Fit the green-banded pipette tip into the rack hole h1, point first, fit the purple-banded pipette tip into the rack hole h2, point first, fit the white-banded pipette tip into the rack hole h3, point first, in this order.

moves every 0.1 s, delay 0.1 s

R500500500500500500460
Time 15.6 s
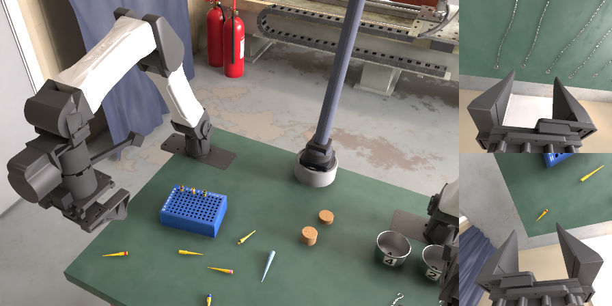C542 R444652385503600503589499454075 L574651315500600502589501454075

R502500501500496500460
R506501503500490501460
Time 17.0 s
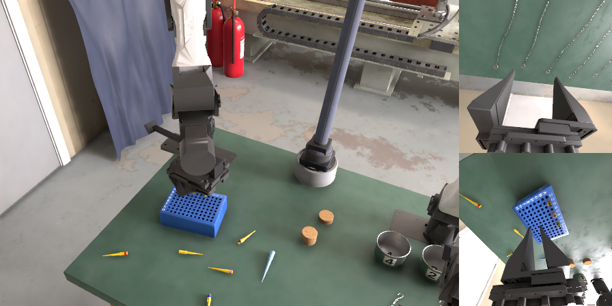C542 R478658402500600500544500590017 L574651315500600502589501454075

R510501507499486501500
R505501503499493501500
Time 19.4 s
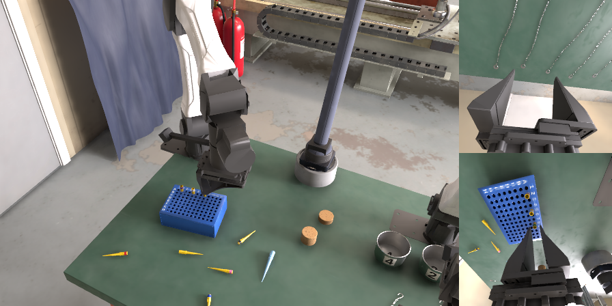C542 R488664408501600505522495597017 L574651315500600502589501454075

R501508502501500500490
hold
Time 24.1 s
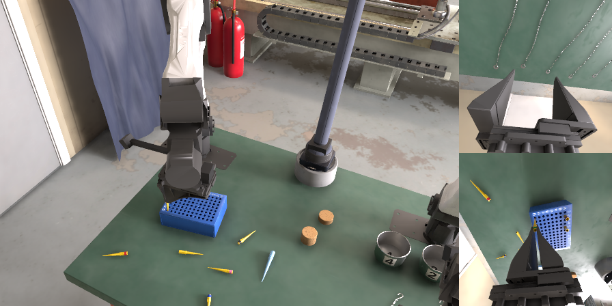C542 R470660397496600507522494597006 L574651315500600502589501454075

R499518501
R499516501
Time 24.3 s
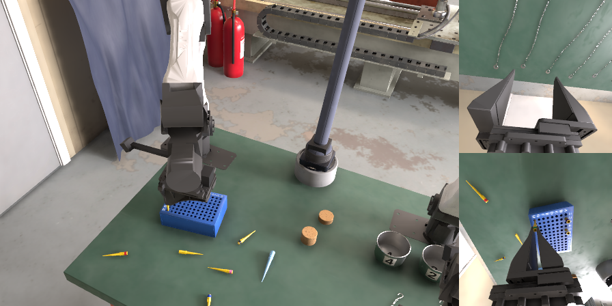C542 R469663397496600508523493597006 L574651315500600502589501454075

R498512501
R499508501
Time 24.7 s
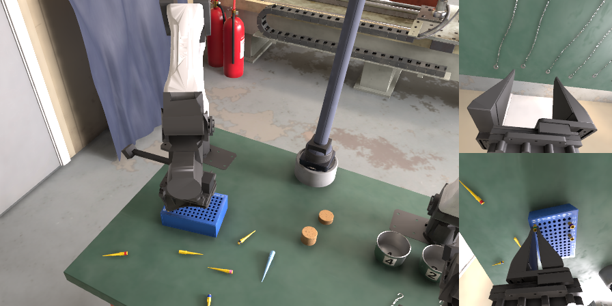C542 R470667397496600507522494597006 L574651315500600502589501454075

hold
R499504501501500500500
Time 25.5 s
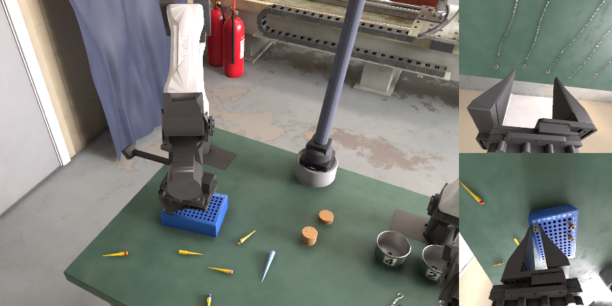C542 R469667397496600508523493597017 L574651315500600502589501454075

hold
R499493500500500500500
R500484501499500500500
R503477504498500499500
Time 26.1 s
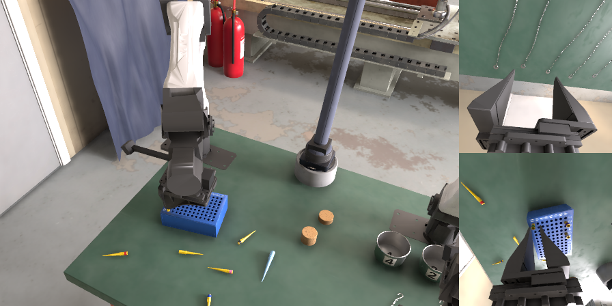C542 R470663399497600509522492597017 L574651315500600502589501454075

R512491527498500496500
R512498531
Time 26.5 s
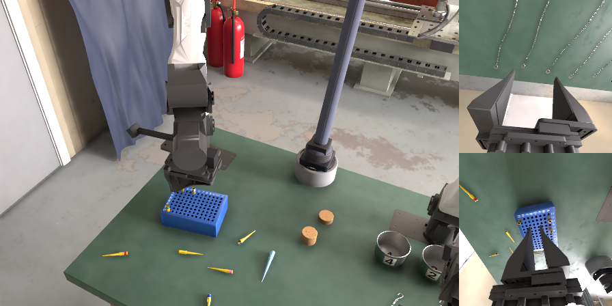C542 R473659407500600505522495597017 L574651315500600502589501454075

R507508513
R504510508
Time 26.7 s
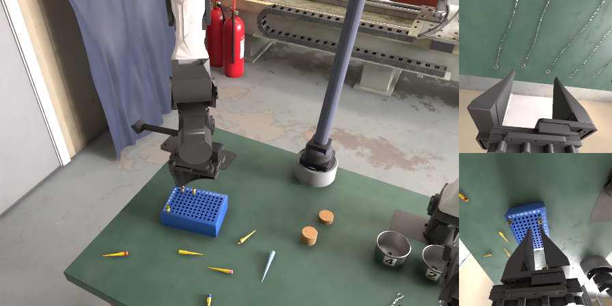C542 R475660410502600505522494597017 L574651315500600502589501454075

R503509504
R502507503
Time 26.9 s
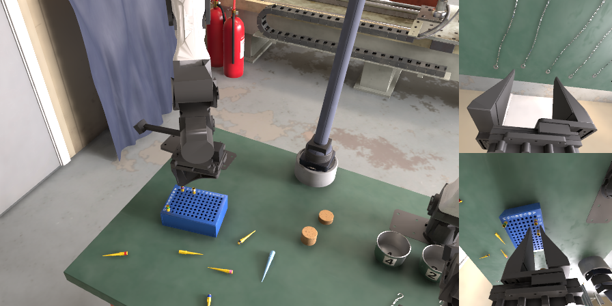C542 R476661412502600506522494597017 L574651315500600502589501454075

hold
R502501501500500499500
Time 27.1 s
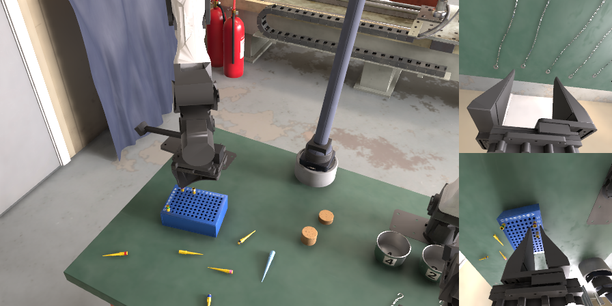C542 R476663412502600506522494597017 L574651315500600502589501454075

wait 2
R501504500500500500500
R500507499
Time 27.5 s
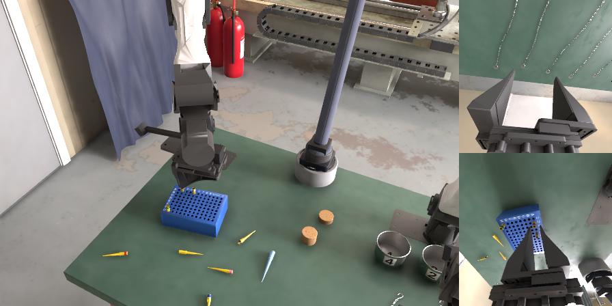C542 R476663412502600506522494597017 L574651315500600502589501454075

R500510500
R501512500
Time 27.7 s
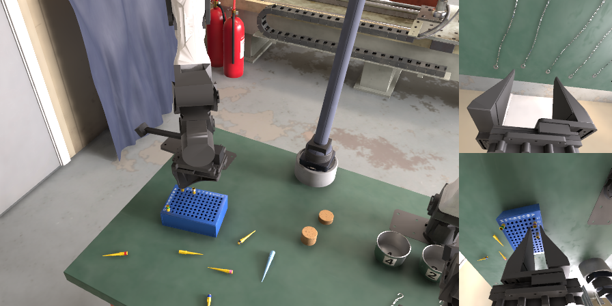C542 R476664412502600505522494597017 L574651315500600502589501454075

R501511501
R500509500501500500490
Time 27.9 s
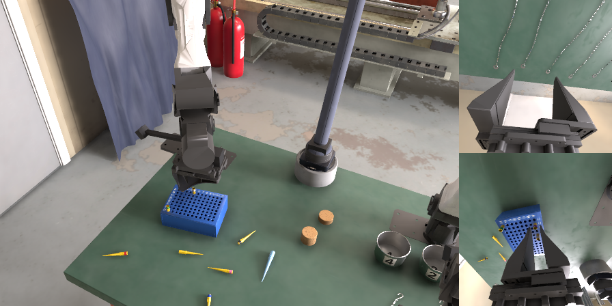C542 R476665412502600505522494597017 L574651315500600502589501454075

hold
R501504500
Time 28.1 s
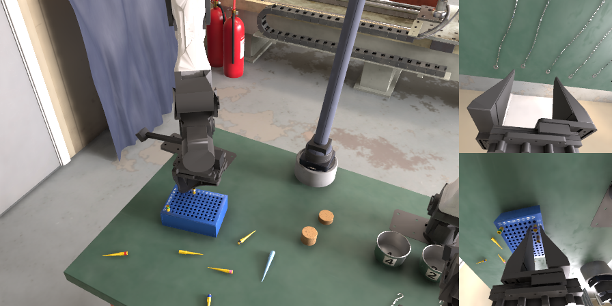C542 R476667412502600506522494597008 L574651315500600502589501454075

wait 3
R501496498499500500500
R501487496
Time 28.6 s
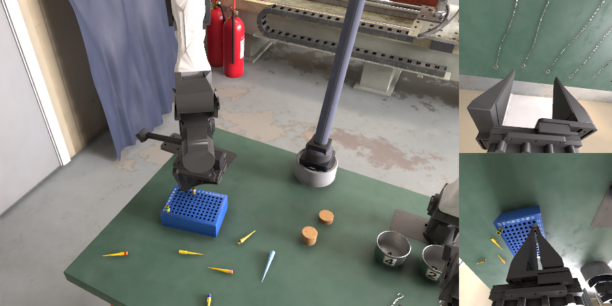C542 R476667412502600506522494597006 L574651315500600502589501454075

R501481496498500500500
R501477496
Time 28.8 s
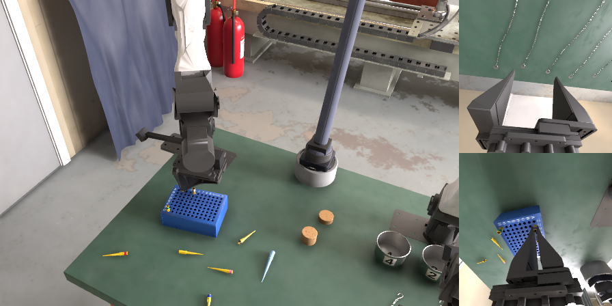C542 R476666412502600506522493597006 L574651315500600502589501454075

R500473498
R499469497
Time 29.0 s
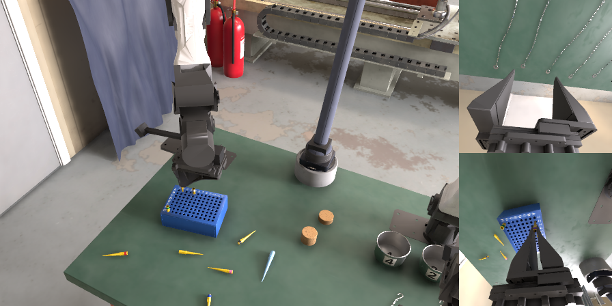C542 R476662411502600506522494597006 L574651315500600502589501454075

R496473488499500500500
R493480478500499501500
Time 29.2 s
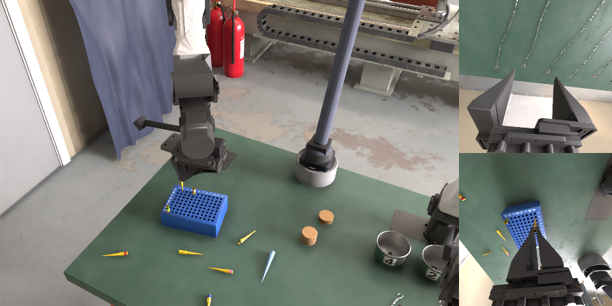C542 R476657411502600505522494597006 L574651315500600502589501454075

R491489471
R491496468499500501500
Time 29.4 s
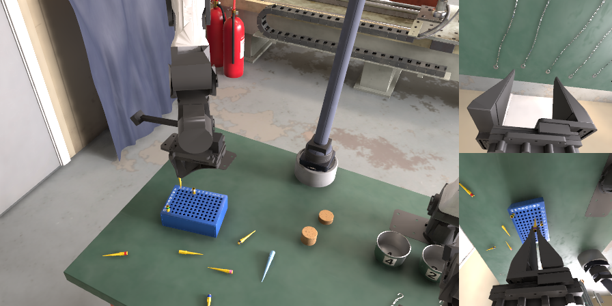C542 R475653408502600505522495598006 L574651315500600502589501454075

R491501472
R492505477
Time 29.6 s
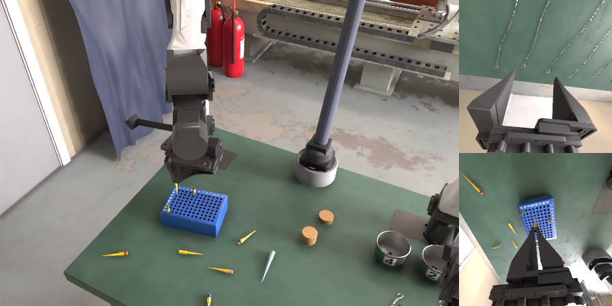C542 R473652402502600505522495597006 L574651315500600502589501454075

R493510486500499500500
R495513493501499501500
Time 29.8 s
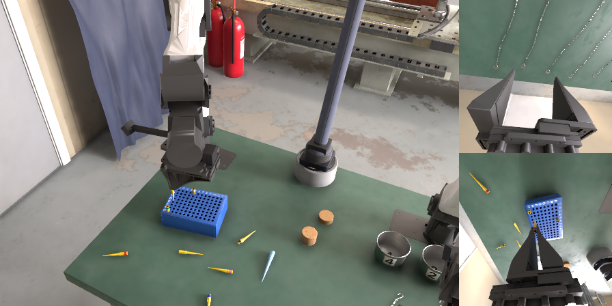C542 R472653398502600505522495597006 L574651315500600502589501454075

R496512497501500501500
R497511500
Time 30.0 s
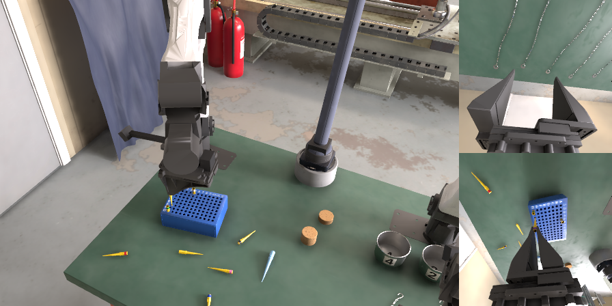C542 R472654397502600505521495598006 L574651315500600502589501454075

hold
hold
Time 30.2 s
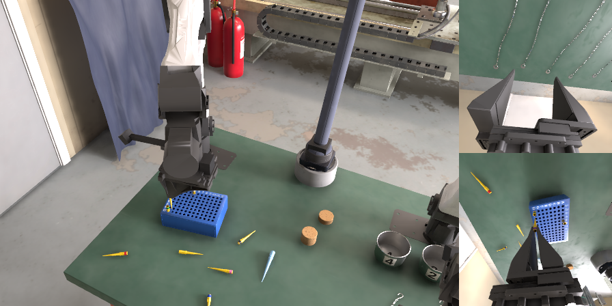C542 R471656396502600505522495597006 L574651315500600502589501454075

hold
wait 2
R500506500501499500500
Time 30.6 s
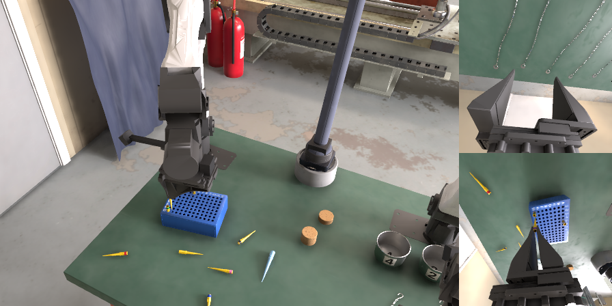C542 R471656396502600505522495597006 L574651315500600502589501454075

R501508499500498499500
R501511500
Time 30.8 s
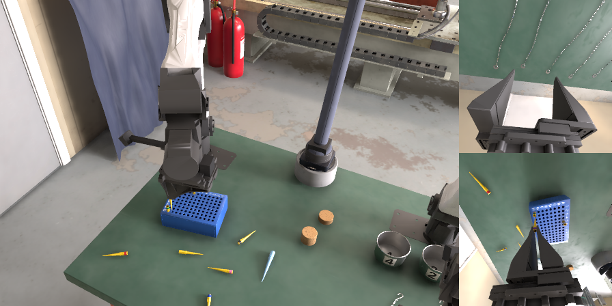C542 R471657396502600505521495598006 L574651315500600502589501454075

R501513501500499499500
R500512501
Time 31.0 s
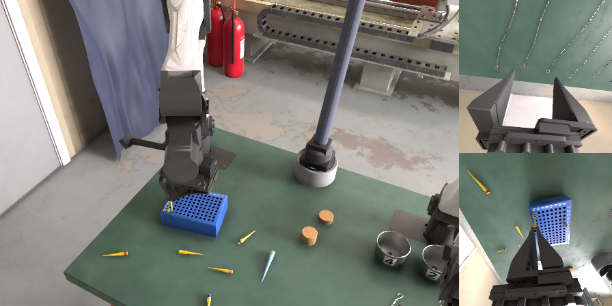C542 R472659396502600504521495598006 L574651315500600502589501454075

R500509500
hold
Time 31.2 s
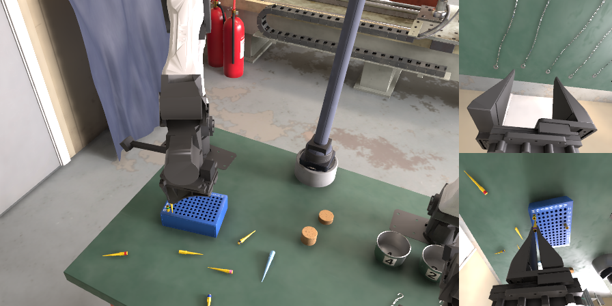C542 R472660396502600504521495598006 L574651315500600502589501454075

hold
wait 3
R500509501
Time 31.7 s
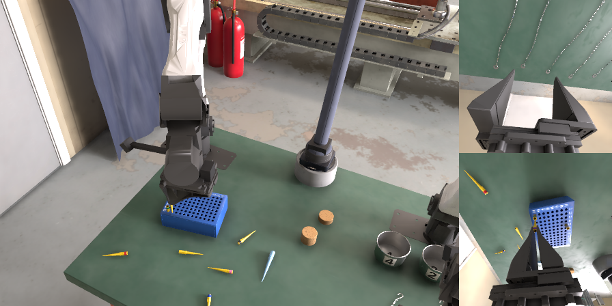C542 R472660396502600504520496598006 L574651315500600502589501454075

R499514502502500500500
R499518502
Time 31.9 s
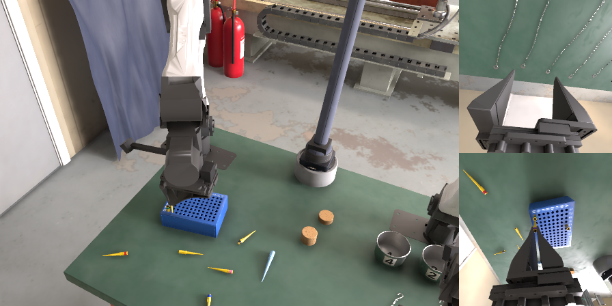C542 R472662396502600504521496598006 L574651315500600502589501454075

R499518501
R499515500
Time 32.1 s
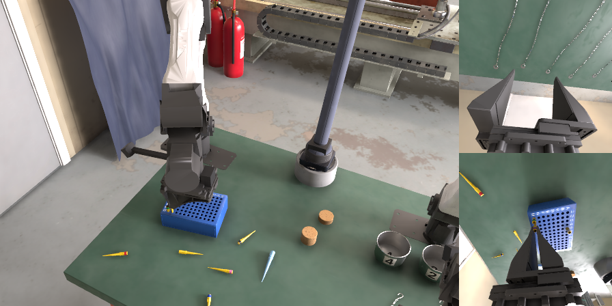C542 R472665396502600505521495598006 L574651315500600502589501454075

R499512500
hold
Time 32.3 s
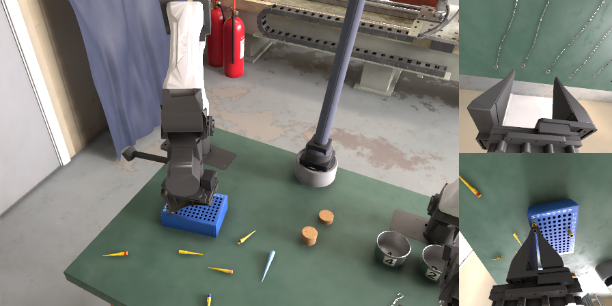C542 R472667396502600505521495598006 L574651315500600502589501454075

R499506501501500500511
hold
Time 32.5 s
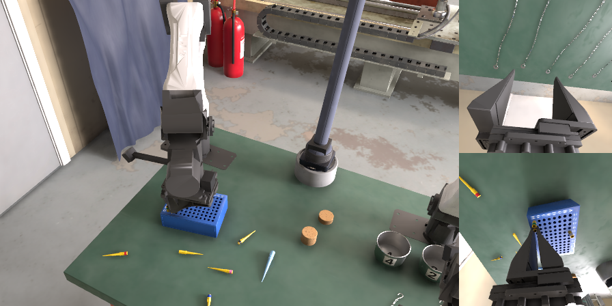C542 R472667396502600505521495598006 L574651315500600502589501454075

hold
hold
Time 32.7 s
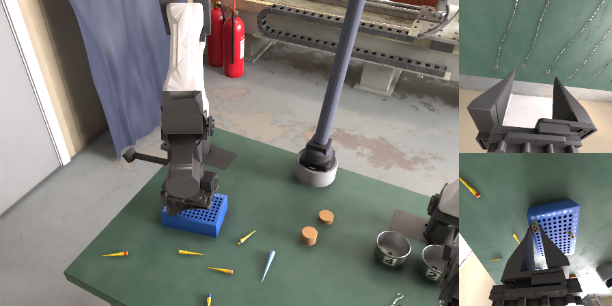C542 R472667396502600505521495598017 L574651315500600502589501454075

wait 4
R499497499500500500500
R498489498499500500500
R499481499
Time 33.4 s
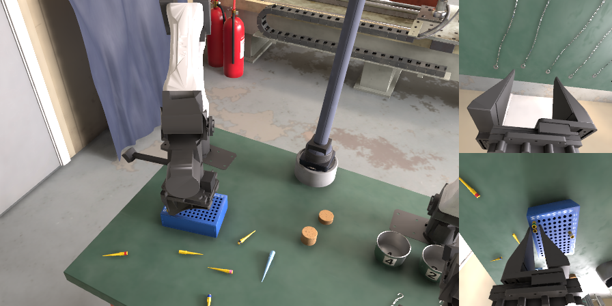C542 R472667397502600505521494598017 L574651315500600502589501454075

R502477501
R507480512498500500500
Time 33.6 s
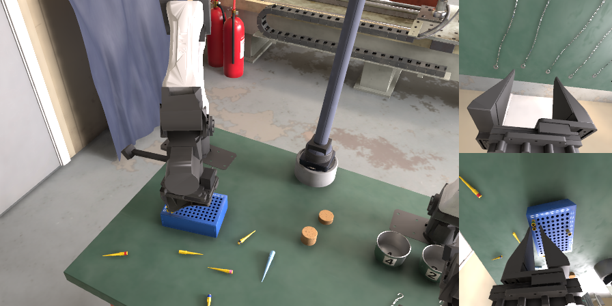C542 R472664397502600506520494598017 L574651315500600502589501454075

R512486522500500501500
R517492526
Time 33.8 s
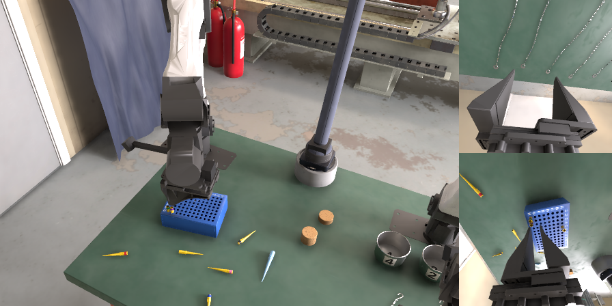C542 R473661399502600505521495598017 L574651315500600502589501454075

R517498526
R515502522
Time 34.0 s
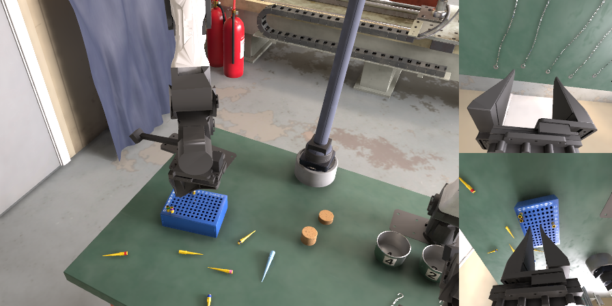C542 R476659403502600505520495598017 L574651315500600502589501454075

R513504517500501501500
R511506513
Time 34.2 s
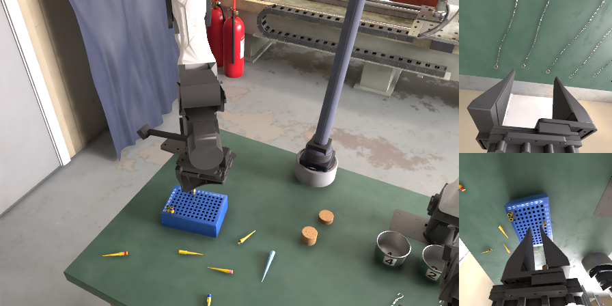C542 R479660407502600505520495598017 L574651315500600502589501454075

R508507509
R504508505
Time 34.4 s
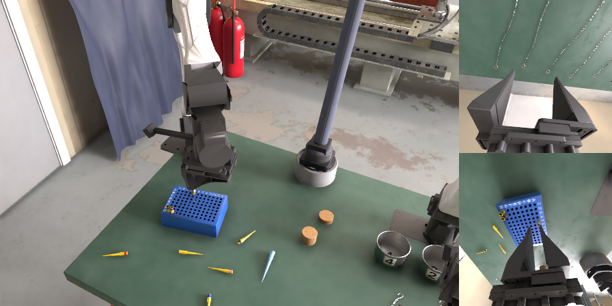C542 R481661409501600505521494598017 L574651315500600502589501454075

R501508503501500501500
R499506502
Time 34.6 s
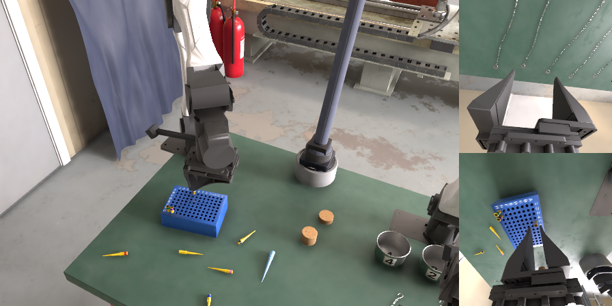C542 R482663409501600506521494598017 L574651315500600502589501454075

hold
hold
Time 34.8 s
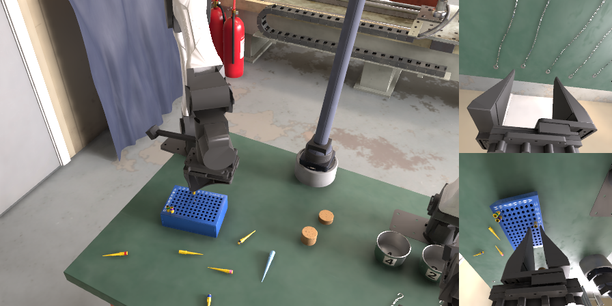C542 R482663410501600506521494598017 L574651315500600502589501454075

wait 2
R500505500500500500500
R501508500500500499500
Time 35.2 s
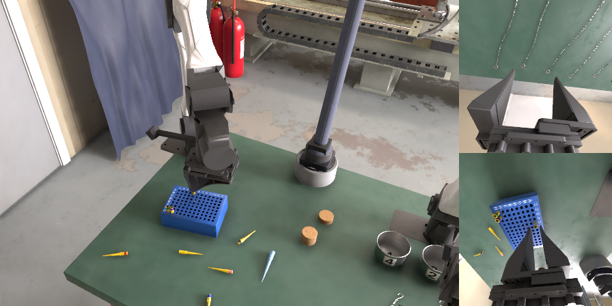C542 R482663410501600506521494598017 L574651315500600502589501454075

R501509500500500499500
R501510500500500499500
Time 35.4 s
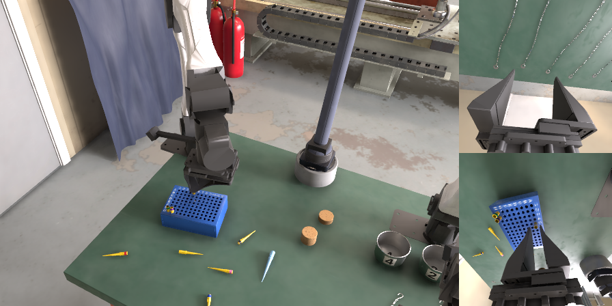C542 R482664409502600505521494598017 L574651315500600502589501454075

R500509500
R500507501500500499490
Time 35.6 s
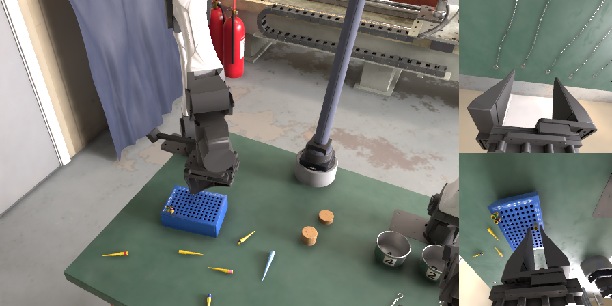C542 R482665409502600505521495598017 L574651315500600502589501454075

R501505502
hold
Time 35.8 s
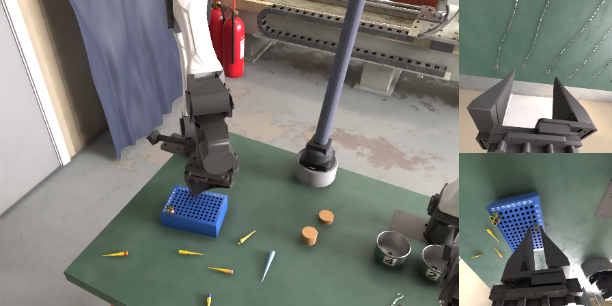C542 R482666409502600505521495598013 L574651315500600502589501454075

hold
hold
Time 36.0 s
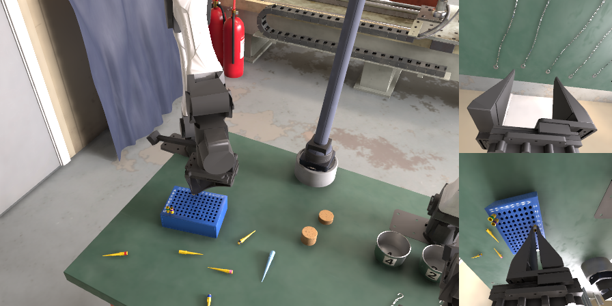C542 R482666409502600505521495598006 L574651315500600502589501454075

hold
R502496500499500499500
R503488499
R502480498
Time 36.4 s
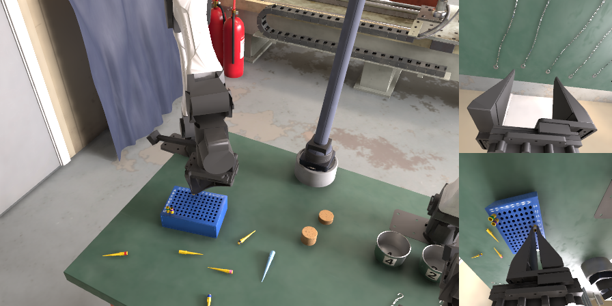C542 R482666410502600505521495598006 L574651315500600502589501454075

R502475496
R502470497498500499500
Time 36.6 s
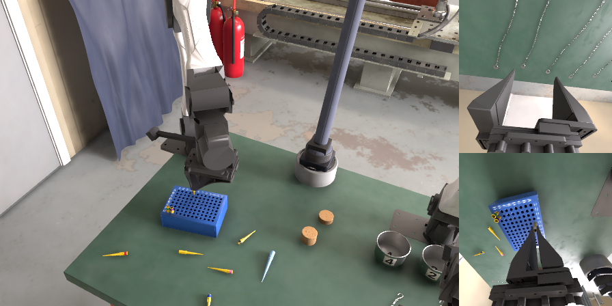C542 R482663409502600505521494598006 L574651315500600502589501454075

R500468497
R495472489499500500500
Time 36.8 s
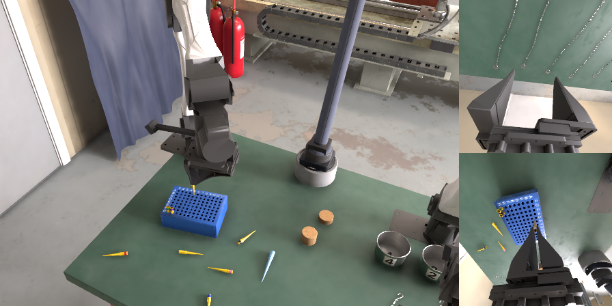C542 R482657409502600505521495598006 L574651315500600502589501454075

R489480480501499500500
R484489472501500501500
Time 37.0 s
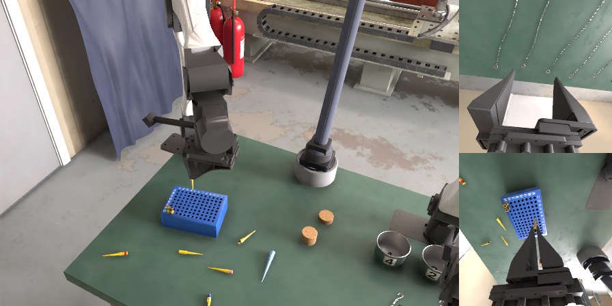C542 R481652407502600504520496598006 L574651315500600502589501454075

R483497470500500501500
R485502474
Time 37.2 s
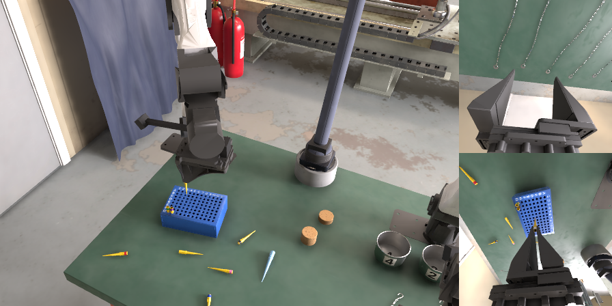C542 R478651402502600505521495598006 L574651315500600502589501454075

R488505478
R491510486500499500500
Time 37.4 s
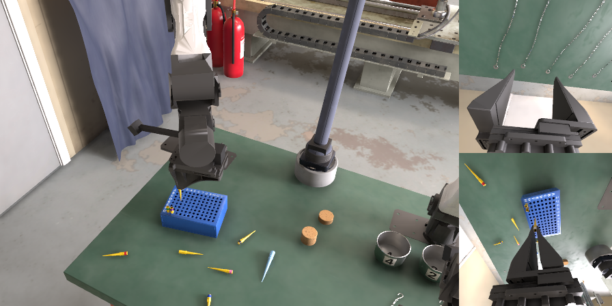C542 R476652398502600505521495598006 L574651315500600502589501454075

R493514494501499500500
R495514498
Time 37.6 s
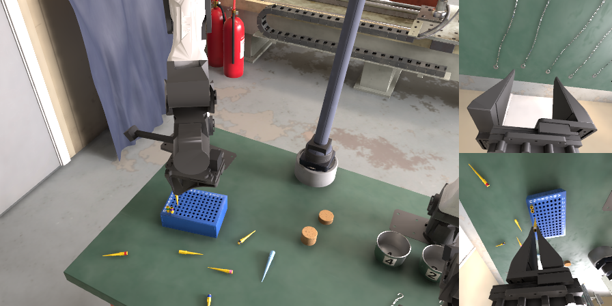C542 R474653395502600505520495598006 L574651315500600502589501454075

R497512501
R498508501
